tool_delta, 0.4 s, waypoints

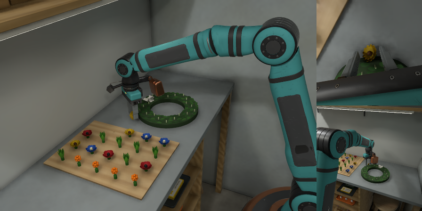R -134 665 1077, 0 100 0, -45 0 90, 46. Camera 692, -2 51 86, 100 4 0

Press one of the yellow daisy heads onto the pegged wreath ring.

R500499509500500500500
